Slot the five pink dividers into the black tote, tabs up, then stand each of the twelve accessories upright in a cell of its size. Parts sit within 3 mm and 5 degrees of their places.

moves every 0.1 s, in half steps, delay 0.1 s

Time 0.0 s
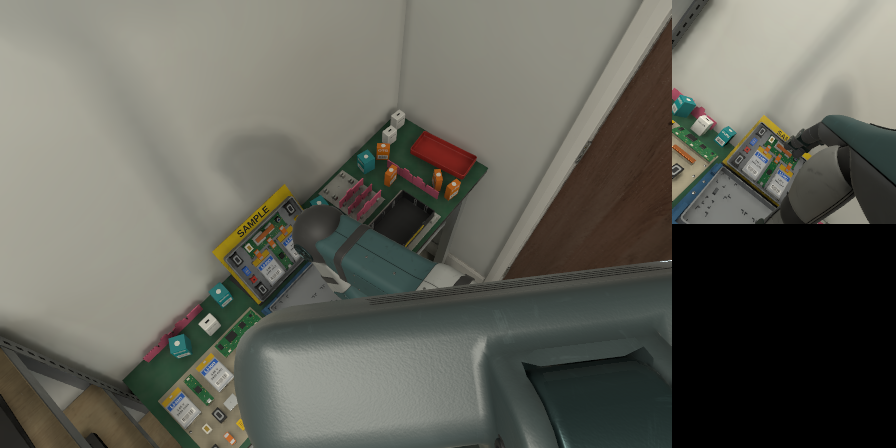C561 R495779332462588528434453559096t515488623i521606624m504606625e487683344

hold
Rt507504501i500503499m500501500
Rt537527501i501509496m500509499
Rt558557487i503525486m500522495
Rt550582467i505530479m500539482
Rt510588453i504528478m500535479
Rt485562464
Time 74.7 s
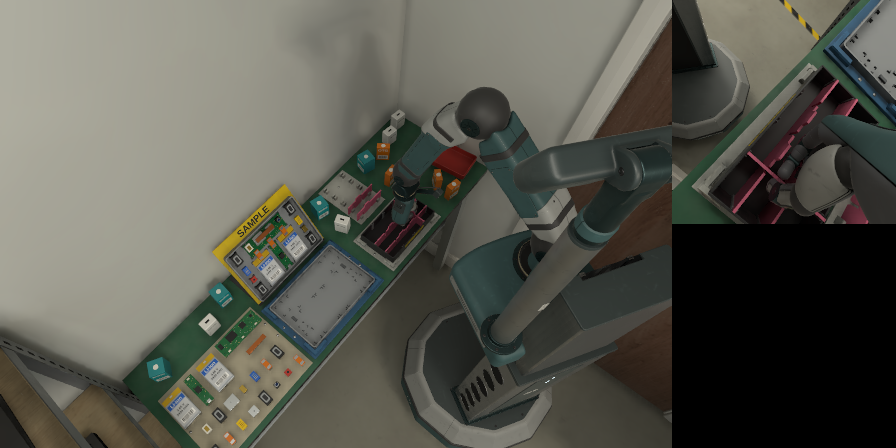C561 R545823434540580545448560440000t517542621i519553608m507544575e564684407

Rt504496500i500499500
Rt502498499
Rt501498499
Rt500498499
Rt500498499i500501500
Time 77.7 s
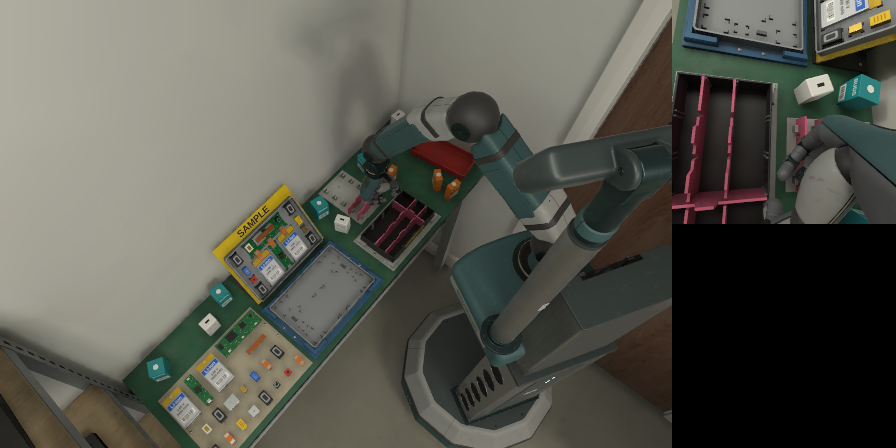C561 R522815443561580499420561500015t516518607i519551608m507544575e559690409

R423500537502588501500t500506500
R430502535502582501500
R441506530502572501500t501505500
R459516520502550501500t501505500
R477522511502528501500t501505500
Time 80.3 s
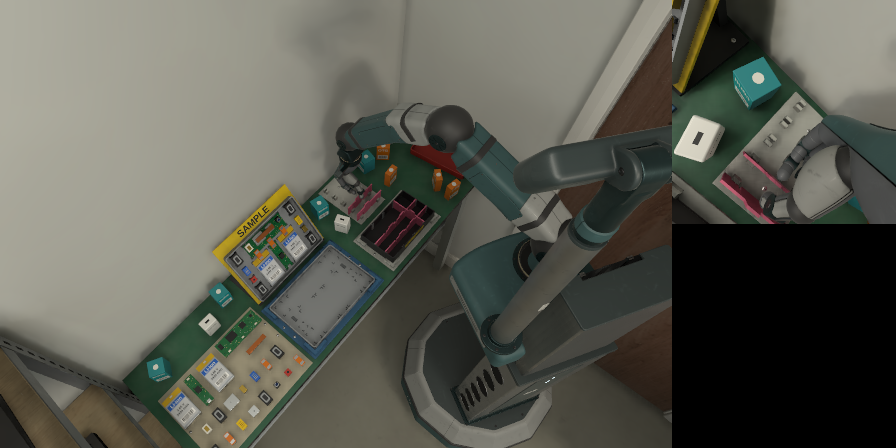C561 R503821449546579460440561552005t515527624i519551608m507544575e552705415

R500524500t500501500
R503518497
R506512496
R506506496
hold
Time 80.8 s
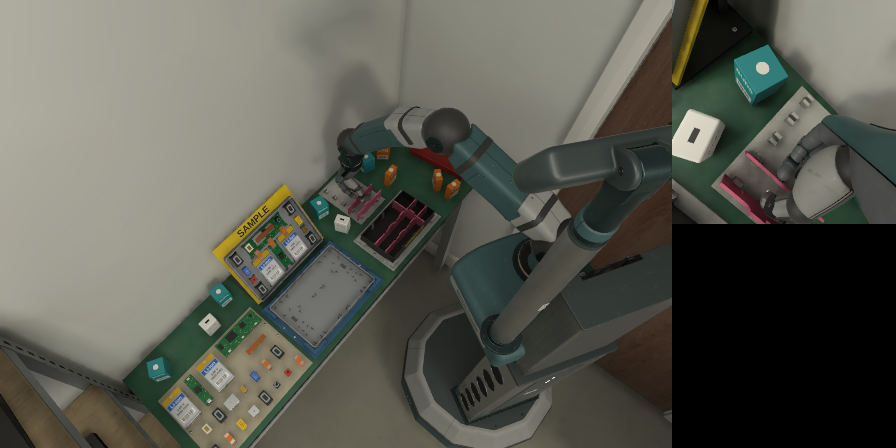C561 R504825449546579460440561552004t515528624i519551608m507544575e551707415

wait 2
Rt500496500
Rt500509499
hold
Rt500510498
Rt501510498
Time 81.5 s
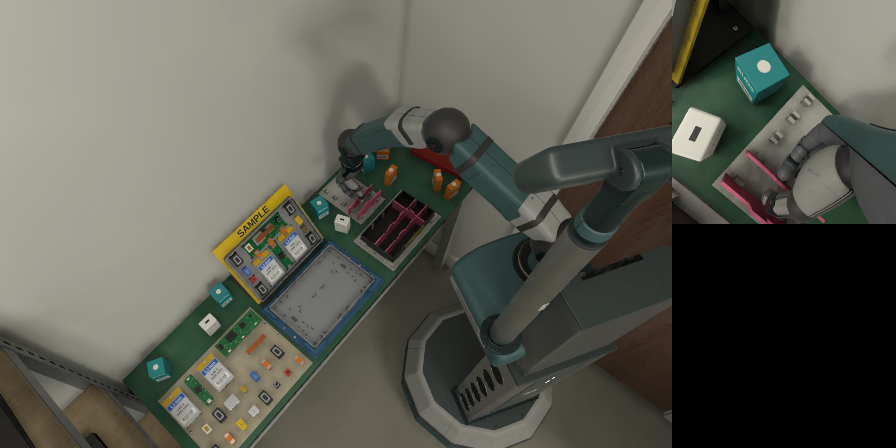C561 R504825449546580460440561552000t515535623i519551608m507544575e551707415

Rt501510498
Rt502510498
R500500500t502510498
hold
hold
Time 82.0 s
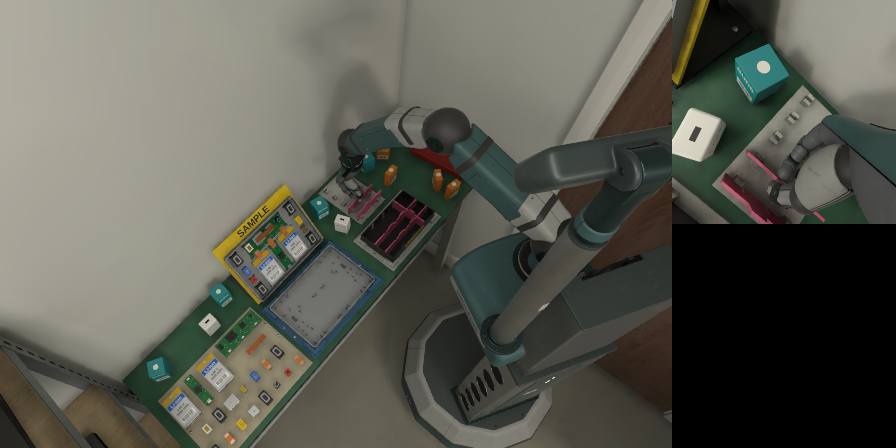C561 R504825449546580460440560552000t516542623i519552608m507544575e551707415

Rt501508497
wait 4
R500500500
R500496500
R500492500
R503484499
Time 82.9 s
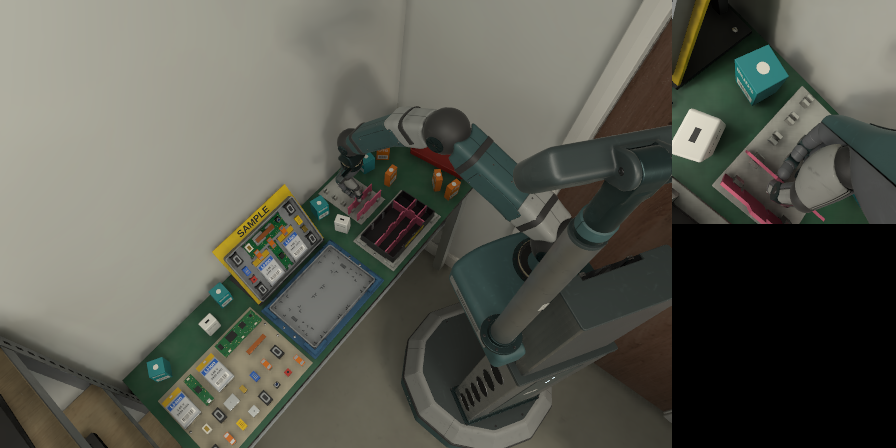C561 R504824449546580460440561552000t516542623i519553609m507544575e551706415

R503476499
R503452499500496500500
R506432496500490500500
R517434483500472500500
R532454469498452499500
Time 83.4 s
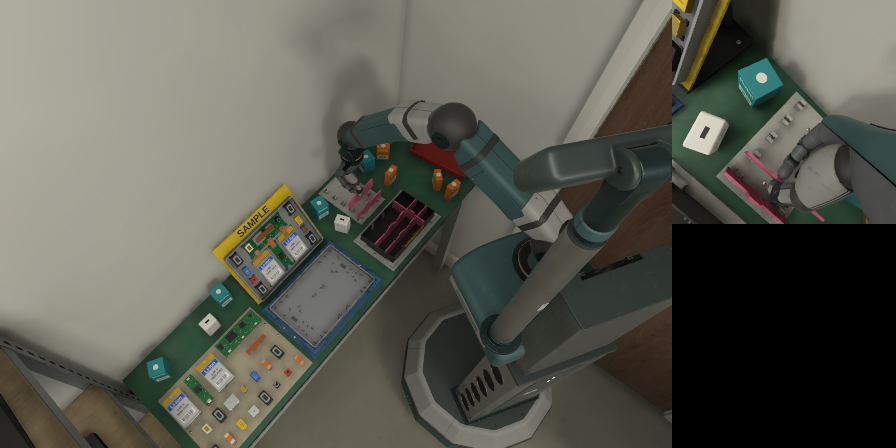C561 R505813448547580463437560549000t516542623i519553609m507544575e555697412

R545476456497430497500
R555492447497416497500
R560498443496408499500
R563498442494406498500
R565500442494406498500
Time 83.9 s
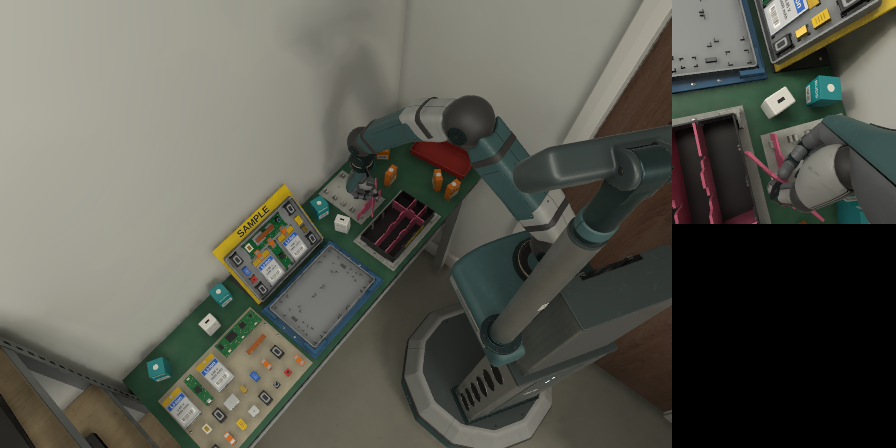C561 R519809437561579501421561497000t516542623i519553609m507544575e560685403

R566500445494408498500
R563502448494414498500
R554504455494426498500
R538512471496450499500
R521516484496474499500
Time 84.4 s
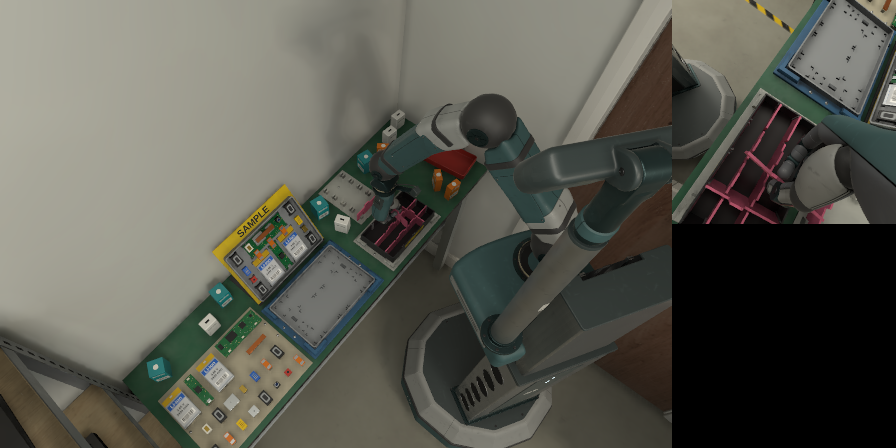C561 R534809425546579540446561442000t516542623i519553609m507544575e564678396

R508510494498490499500
R503504499
hold
hold
R499506502500500500500
